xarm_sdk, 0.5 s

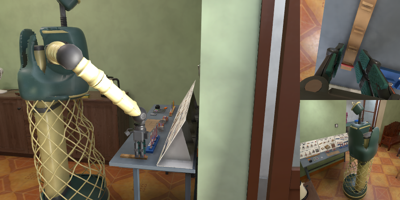R 607 -486 34, 0 1 -100, 16 99 1, 37. Base. Camera 745 -1822 675, -5 97 -24, 100 5 -2
arm.set_servo_cartesian([607.1, -486.2, 34.3, 179.6, -0.3, 170.7])
arm.set_gripper_position(280)
base.move(0.0, 0.0, 0.0)

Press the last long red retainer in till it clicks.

arm.set_servo_cartesian([607.4, -485.1, 39.7, 179.6, -0.2, 170.7])
arm.set_gripper_position(153)
